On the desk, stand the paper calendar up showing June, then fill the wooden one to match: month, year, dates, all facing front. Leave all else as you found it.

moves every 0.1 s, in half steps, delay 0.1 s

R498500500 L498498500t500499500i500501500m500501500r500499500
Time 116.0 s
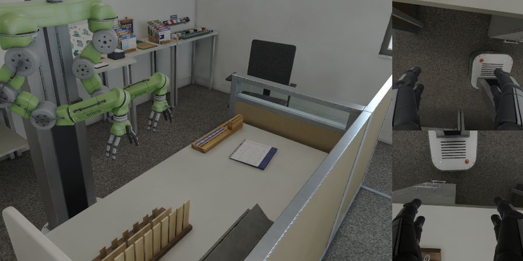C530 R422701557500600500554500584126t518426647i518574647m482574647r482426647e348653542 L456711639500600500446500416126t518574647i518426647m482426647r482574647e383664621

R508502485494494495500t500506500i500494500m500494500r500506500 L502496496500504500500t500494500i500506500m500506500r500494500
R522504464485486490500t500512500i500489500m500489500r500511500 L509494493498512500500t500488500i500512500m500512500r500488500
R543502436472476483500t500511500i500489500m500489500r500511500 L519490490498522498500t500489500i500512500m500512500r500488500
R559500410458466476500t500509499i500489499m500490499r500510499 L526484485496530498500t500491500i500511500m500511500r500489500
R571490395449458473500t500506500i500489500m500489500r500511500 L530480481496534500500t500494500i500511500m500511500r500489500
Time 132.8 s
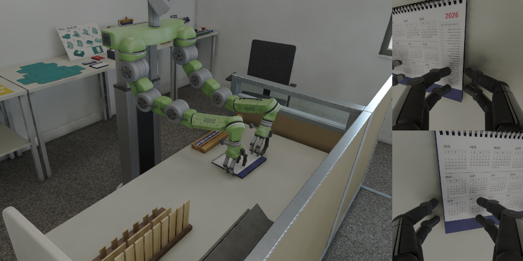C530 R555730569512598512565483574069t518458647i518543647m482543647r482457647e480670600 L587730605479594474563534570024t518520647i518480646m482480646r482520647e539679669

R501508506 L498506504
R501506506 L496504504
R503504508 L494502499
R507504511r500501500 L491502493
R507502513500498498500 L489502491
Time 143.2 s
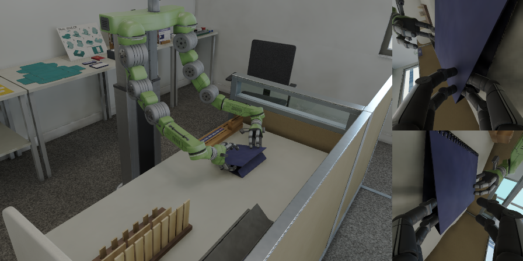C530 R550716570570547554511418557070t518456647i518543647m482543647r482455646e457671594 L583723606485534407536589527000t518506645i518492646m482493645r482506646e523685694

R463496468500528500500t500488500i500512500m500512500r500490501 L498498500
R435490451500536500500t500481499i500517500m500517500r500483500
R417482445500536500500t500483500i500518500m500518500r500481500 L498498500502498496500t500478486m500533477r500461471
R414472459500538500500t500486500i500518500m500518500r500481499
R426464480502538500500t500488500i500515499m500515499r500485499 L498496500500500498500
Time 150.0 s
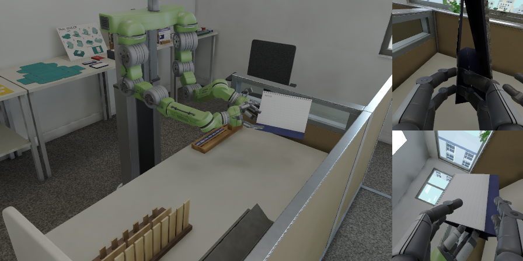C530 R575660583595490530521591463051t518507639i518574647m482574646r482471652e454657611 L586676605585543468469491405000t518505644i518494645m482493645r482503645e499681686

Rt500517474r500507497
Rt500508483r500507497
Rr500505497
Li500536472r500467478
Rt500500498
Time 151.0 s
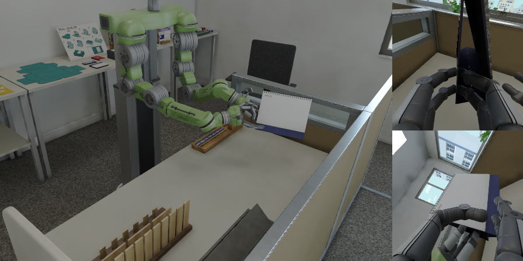C530 R575660583595490530521591463029t518529603i518574647m482574646r482483647e454657611 L586676605585543468469491405000t518505644i518494645m482493645r482504645e499681686

R499502510496500500500
R500508524488498501500
R499512534482498500500
R498514538480498500500
R501514534492498497500t500500501
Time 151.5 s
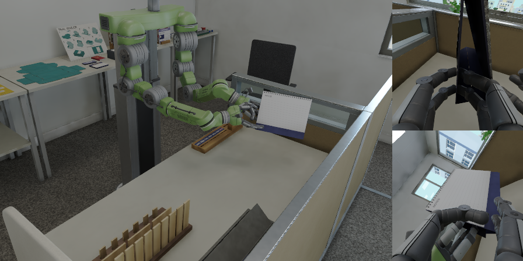C530 R575662588595493531521587456030t518528600i518574647m482574646r482483647e453658612 L586676605585543468469491405000t518505644i518494645m482493645r482504645e499681686

R503516526513498493500
R502516516523500490500t500501502
R501514510521500492500t500501503
R501512512519500494500t500501503
R503510514519498494500r500501500 L498492500
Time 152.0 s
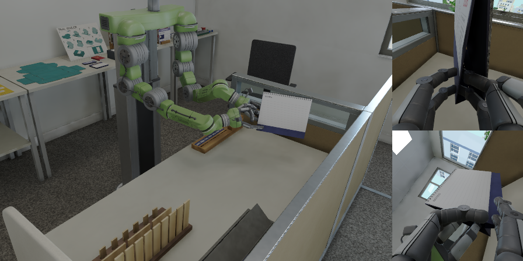C530 R576665592594485530526590465029t518529603i518574647m482575646r482483646e452662614 L586676605585543468469491405000t518505645i518494645m482493645r482504645e499681686

R501508514515498495500t500500499
hold
R499504510
Rm500498501
R499504508
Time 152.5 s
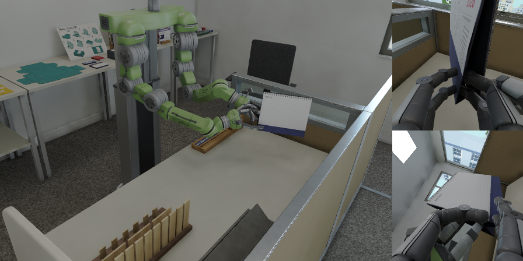C530 R576666593593479529529592473029t518529602i518574647m482576646r482482647e453664615 L587676605585543468468491406000t518505645i518494645m482494645r482504645e498681687

R501504506502494500500t500500501
R504506500504486500500
R509506495506480501500t500500502
R511506493508476503500t500500502
R509502495506480503500e533500469
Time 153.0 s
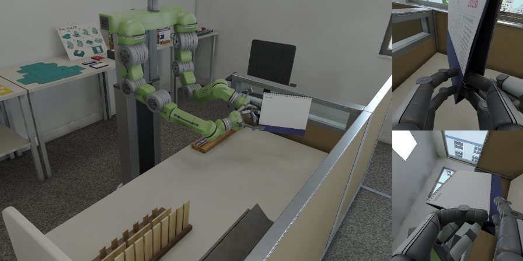C530 R577666592590478538531593479029t518529604i518574647m482575646r482480647e457663611 L587676605585543468469491405000t518505645i518494645m482494645r482504646e499681687

R504492500t500500498e516508486 Le503506492
R499486506e502508500
R499478510
R499480510 Li500536472m500535474r500466476
R501480508t500500501
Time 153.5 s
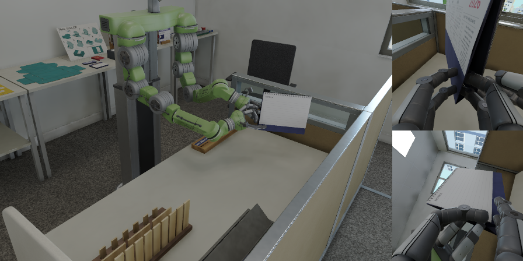C530 R578664592588479543531593482029t518529602i518574647m482577645r482483647e460663608 L586676605585542468469491405000t518506645i518494645m482494645r482505646e499682686

R501482508
R499482508t500500502
R499480508500500500500t500500502
R499476508
R501476508
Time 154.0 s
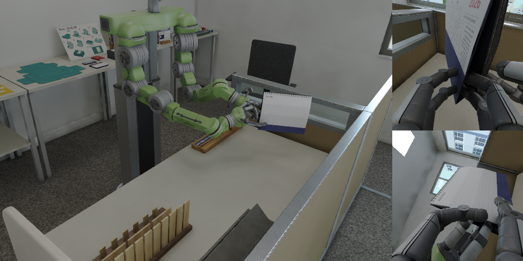C530 R579661593588480543531593481029t518529605i518574647m482582643r482483647e460662609 L586675605585543468469491405000t518506645i518494645m482494644r482505646e499682686

R501478508
R501478508500498498500
R499478510 L498502500
R503482508502502504500
R509486507505506515500
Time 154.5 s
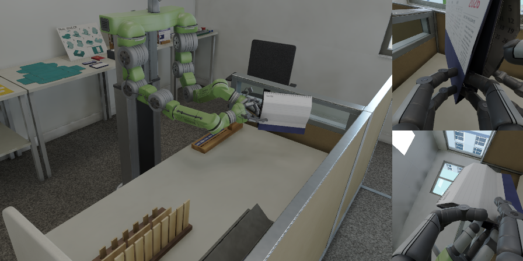C530 R579657594588480544531593480029t518529605i518574647m482583643r482483647e459661609 L587676605585543468469491405000t518506645i518494645m482494644r482505646e499682686

R514488505508510521500
R514492503509512525500
R514492503509512525500
R514492503508512525500
R516492504508512525500e501480508 Lm500534476r500465475e500498498
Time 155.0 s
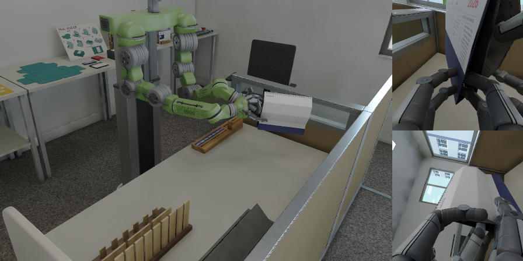C530 R583655594594497534510598482029t518529605i518574647m482581643r482484646e458656612 L586676605585543468469491405000t518506645i518494645m482494644r482505646e499682686

R516492502508512525500r500500501e505482507
R510496497506518519500e499494512
R499500488499526508500e484514518 Le498502500
R492508481492532499500r500499502 Lt500477486m500532478
R488508477488534495500
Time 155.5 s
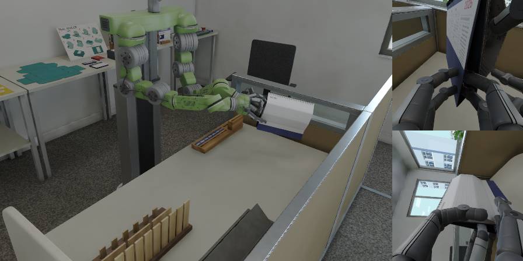C530 R585656592598510519493598483029t518529605i518574647m482577645r482484647e456654616 L587676605584544468469491405000t518507646i518496644m482495644r482505646e499681686

R487500473488526495500 Li500533475
R490488463492514497500t500500499r500500499
R493478455494504499500t500500497r500500498
R491476451494502501500t500499497r500500497
R492480463r500501497 Lt501474484i500531476
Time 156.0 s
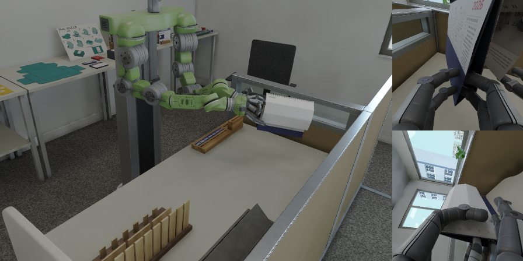C530 R583654582600508504493597476029t518529603i518574647m482574647r482482647e452656618 L586676605585543469469492405000t518509647i518498644m482494644r482505646e499681686

R494488481r500503497 Li499529478
R494494495500500500500r500505498 Li499526480
Rr500503501 Lt501472482i499528479m499533478
Rt500501501r500500502
R500498502r500499503 L498498502498500498500
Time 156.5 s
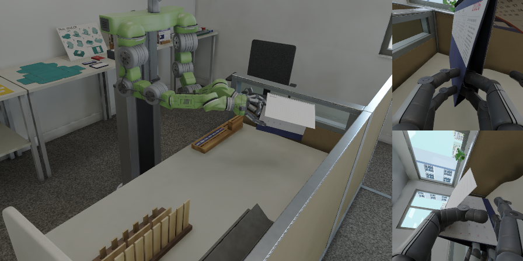C530 R582652578600509503492596475030t518529602i518574647m482574646r482486645e453655616 L586676605585543468469491405000t518509647i518498643m482494644r482505646e499681686

Rt500501502r500498503
Rt500500501r500497503
Rt500499498r500496503
Rt500499496r500496501
Rr500498499 Li499528480m499532479
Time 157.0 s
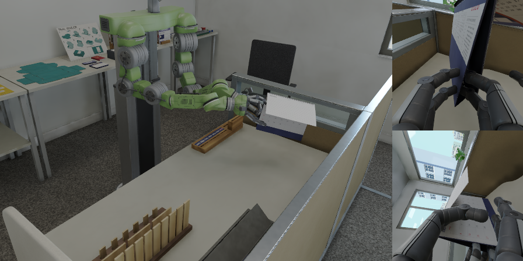C530 R582653578600509503492596475029t518529603i518574647m482574646r482482649e453655616 L586676605585542468469491405000t518508647i518498643m482494644r482505646e499681686

Rr500498497
R498496500r500498497
R503492494506500505500r500501497
R507484487511500509500t500500501r500503499e518486486
R510480483515502514500r500505500e524486482 Lt500472481m499532479r499464474
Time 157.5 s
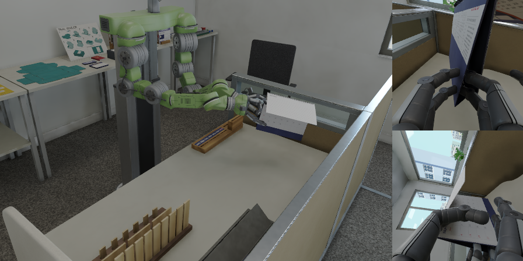C530 R583652578599511504490597477030t518529600i518574647m482574646r482482645e454654615 L586676605585542468469491405000t518508647i518498643m482494644r482505646e499681686

R510478485515502514500t500500502r500506502e524488482 Le500502498
R513452495499500512500t500501502r500507502
R515422510481498508500t500501503r500505502
R517408532471496505500r500499502
R517418548471496505500t500499498r500493501 Li499528481m499532480r499464474
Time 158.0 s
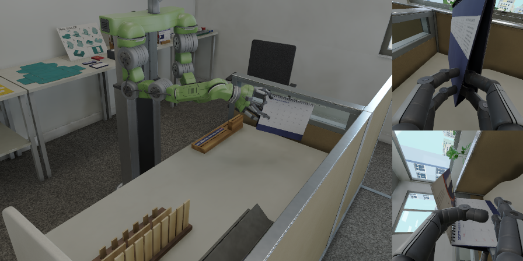C530 R586640576598520504481595476029t518529604i518574647m482574646r482490647e460648612 L587676605585543469469491405000t518508646i518497643m482494644r482505646e499682686

R518434564471498505500r500491499 L498496502
R519448572473498505500r500491498
R516468580476498504500
R512482576482498502500r500499500
R500502520496496496500r500502500
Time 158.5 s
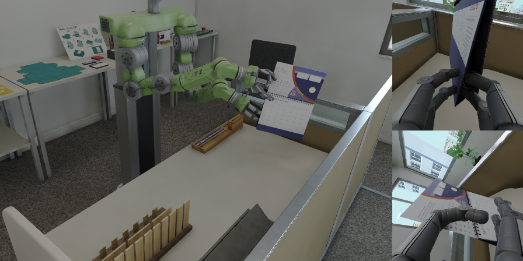C530 R591627594597525501479586453030t518528601i518574647m482574646r482480646e463641617 L587676605585542468469491405000t518508646i518497643m482494644r482505646e499682686

R487520450513494487500t500500501r500503500 Lt501472481i499527482m499532480r499464474
R481548414524488484500t500501501r500503500
R478568415528482485500t500501502
R480582438530480485500t500501503
R482592464530478483500
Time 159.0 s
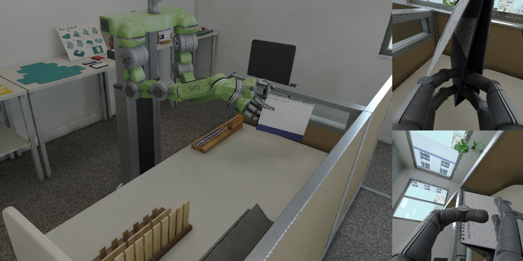C530 R589637581598514513491593465029t518529603i518574647m482574647r482484646e462647612 L586676605585542468469491405000t519508646i518497643m482494644r482505646e499682686

R487596493526478483500
R491594513524476482500t500499497
R497586530520476482500t500499496
R496574540514478483500 Lt500472480i499527483m499532479r499464473
R476550540507484489500
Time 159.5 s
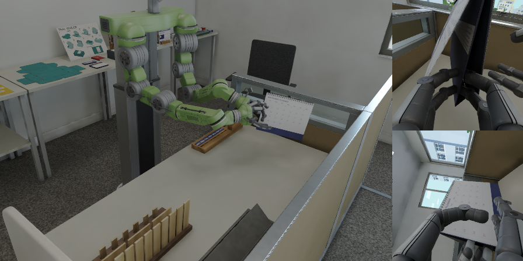C530 R587660582594495534511598486030t518529601i518574647m482574647r482484646e463661605 L586676605585542468469491405000t519508646i518497643m482494644r482505646e499682686

R451524529502490496500
R454506517
hold
Rt500500501
hold
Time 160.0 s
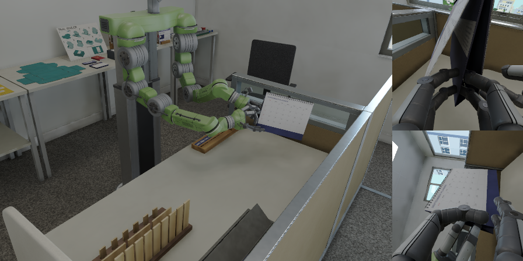C530 R579666588592491539514598489030t518529601i518574647m482574647r482484646e459667608 L586675605585542468469491405000t518507646i518497643m482494644r482505646e499682686

Rt500500502 Li499526484m499532480r499464473
hold
R495498508496498496500
R492504517487496489500t500500497
R494508523489496487500t500499497
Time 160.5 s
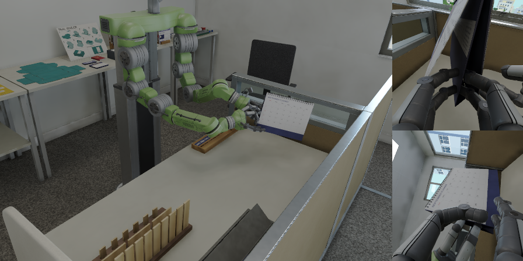C530 R579666588591490540516598487030t518529603i518574647m482574647r482484646e459667608 L586676605585542468469491405000t518507646i518497643m482494644r482505646e499682686

R498510520505500488500
R499508512517502494500
R497506510512500497500
hold
R499500506t500501500
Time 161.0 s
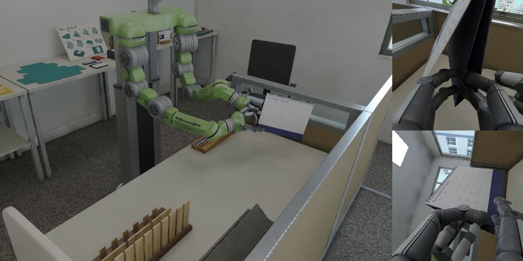C530 R579668591590482540523597491031t518528600i518574647m482575646r482483647e458670609 L586676605585542468469491405000t518507646i518497644m482494644r482505646e499682686

Rt500501501 Lt501472480i499526485m499532480r499464473
Rt500501503
R500500504504498500500t500501503
R500498502506496501500t500501503
R500496502506494501500t500501503
R502490504
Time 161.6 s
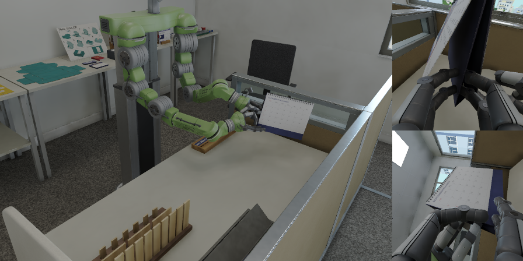C530 R579667591590482540523597492029t518529603i518574647m482575646r482483647e459670609 L586676605585542468469491405000t519507646i518497644m482494644r482505646e499682686

R501484506t500499498 Lt501471480i499525485m499532480r499464473
R501480508t500499496
R501480508
R501480508500498500500
R501480508
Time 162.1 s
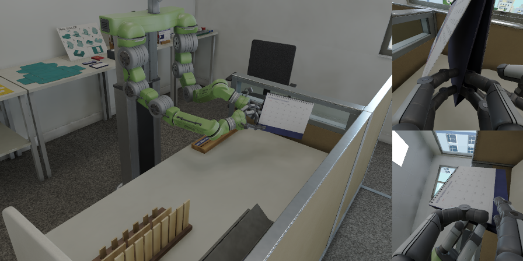C530 R580664591589482542523597493029t518529601i518574647m482578645r482484647e460669608 L587676605585542468469492405000t519507646i518497644m482494644r482505646e499682686

R503478506
R503478506t500500502
R503478508502500498500
R501480508 Lt500471479i499525486m499532480r499463473
R501478508
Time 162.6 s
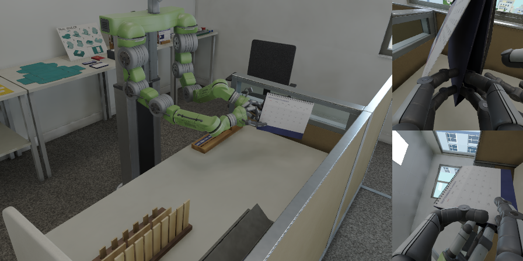C530 R580660592589483542523597492029t518529603i518574647m482580644r482484647e460668608 L587676605585542468469491405000t519507646i518496644m482494644r482505646e499682686

R503476508
R503476508502500500500
R505478507502500504500
R510482505505504513500t500500501
R514488503508508521500
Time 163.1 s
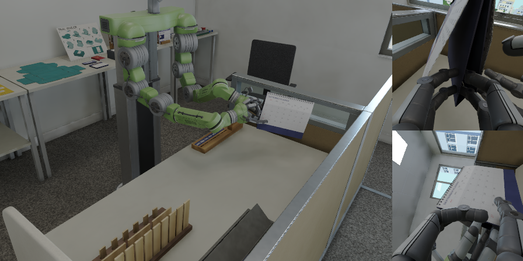C530 R581657593589484542521597491029t518529603i518574647m482586641r482484647e460666609 L587675605585542468469491405000t519507646i518496644m482494644r482505646e499682686

R514494503507510527500
R514492503507510527500
R514494503507510527500
R516494504507510527500
R516494504507510527500
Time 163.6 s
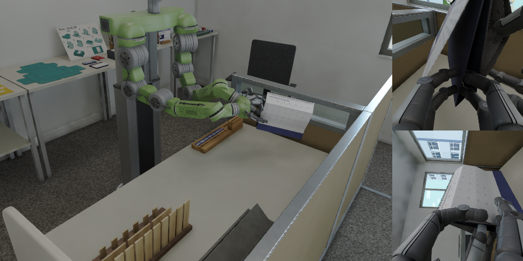C530 R585656592594503534500600493029t518529604i518574647m482579644r482484646e460660611 L586676605585542468469491405000t518507646i518496644m482494644r482505646e499682686

R512496499506514523500r500499501
R501502490499522512500r500498501
R490508483490530503500r500497502
R486510478486532499500t500500501r500497501 Lt500470478i499525485m499531480r499463472
R487504473488526497500r500497501
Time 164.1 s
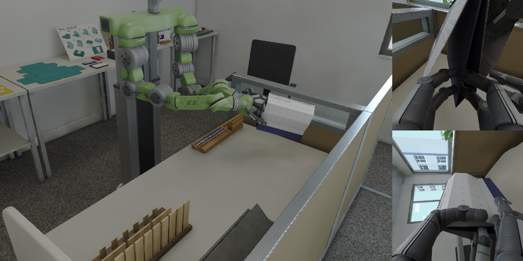C530 R587657589597517519484599493029t518529604i518574647m482575646r482484647e458656614 L587676605585543469469491405000t519507646i518496644m482494644r482505646e499682686

R490492463492514499500t500500497r500498500e496508498 Le500500502
R493484453494506501500t500499496r500501499
R495480451494500501500r500503498
R494484461
R496488479498500500500
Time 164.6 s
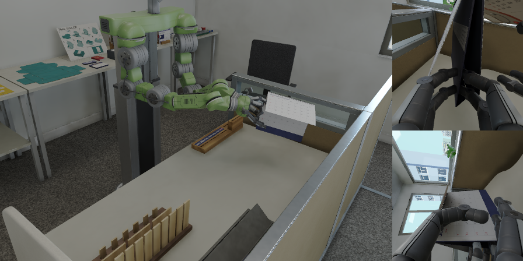C530 R585656579598517506484598487030t518528601i518574647m482574646r482483647e457657614 L587676605585542468469491405000t518506645i518495644m482494644r482504646e499682686

hold
R498498504r500500501
Rt500501501
R500486500496500500500
R503460494490498501500t500501502
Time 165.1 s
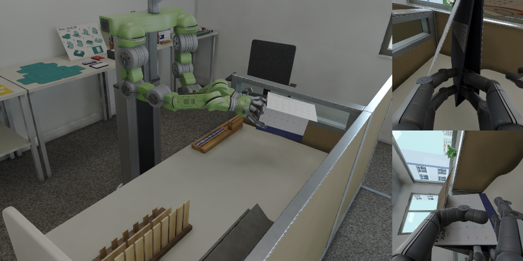C530 R584655576598517506484598486030t518528601i518574647m482574646r482484647e457657612 L586676605585542468469491405000t518506645i518495644m482494644r482504646e499682686

R506432497482498502500t500501502
R511414507475496506500
R515410528471496505500t500499498e528468497 Le500498500
R515414546469496505500t500499497e525474507
R516428560469498505500e523482514
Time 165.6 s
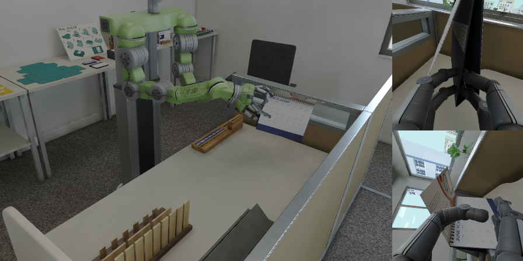C530 R587639577598520505482594470029t518530603i518574647m482574646r482484647e462650611 L586676605585542468469491405000t518506645i518495644m482494644r482504646e499681686

R517442572472498503500e524492523 Le500502498
R516464580476498504500e517498528
R514480584478498502500e511500533 Le500496500
R505496553488498499500
R494510483505496492500t500500501
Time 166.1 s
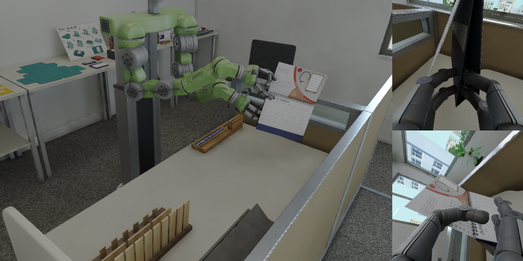C530 R592626595597524502480583448030t518529600i518574647m482574646r482484647e467647617 L587676605585542468469491405000t518506645i518495644m482494644r482504646e499681686

R485530426521490488500
R481552406527484487500t500500502
R480572420529480487500
R482584444530478485500
R485592472528476485500t500500498
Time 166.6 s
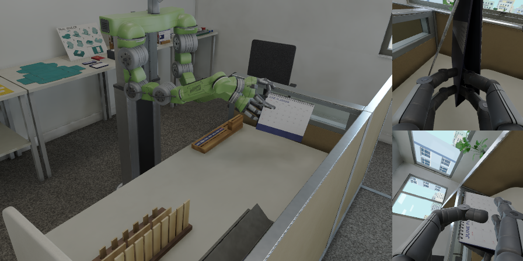C530 R589636582598515515492591460030t518529603i518574647m482574646r482484647e465653609 L586676605585542468469491405000t518506645i518495645m482494644r482504645e499681686

R490596497526474485500t500499497
R494592516522474484500
R497584532518476484500
R486564537511480487500
R461538532505486494500
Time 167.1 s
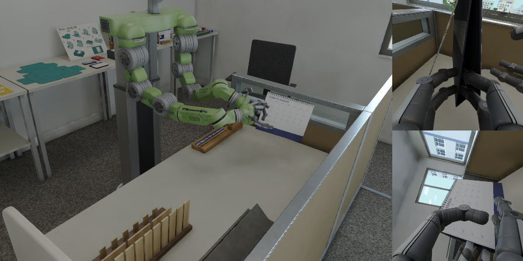C530 R587660582593497537511597480031t518528600i518574647m482574646r482484647e466664603 L586676605585542468469491405000t518506645i518495645m482494644r482504645e499681686

R450514521
R465504510t500501501
R487498505
Rt500501502 Lt501471478i499527485m499531481r499463471
Rt500501503
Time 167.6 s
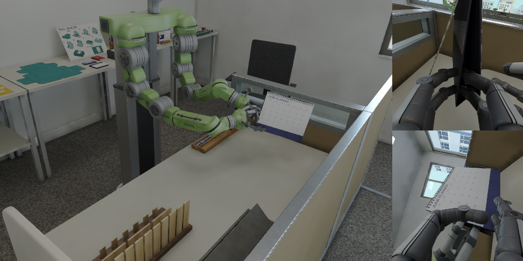C530 R580665587590494542515597483030t518529600i518574647m482574646r482484647e461669606 L586675605585542468469491405000t518506645i518495645m482494644r482504645e499681686

hold
Rt500500499
R490490497t500486522i500496500m500496500r500498500
R470462475t500453544i500491500m500491500
R454442455498500498500i500489500m500488500
